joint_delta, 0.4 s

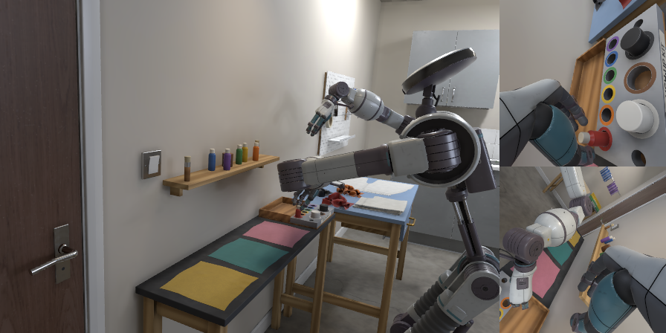R joints 108 76 -62 112 115 -72 -60, 626 -335 1261, 42 0 -91, 1 100 0, 41, tips 22 27 153, 30 88 155, 6 88 154. L joints 95 5 -97 101 26 -83 47, 634 -244 895, 34 33 -88, -70 72 0, 38, tips 21 -28 154, 30 -87 155, 6 -87 155. Torso joints 487. Base. Camera 51 1520 1437, 44 -88 -19, -89 -46 6

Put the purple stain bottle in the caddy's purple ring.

R501499501500499499502499t500500500i501500500m500500500 L534527530546540480484499t500500500i500500500 B500500500
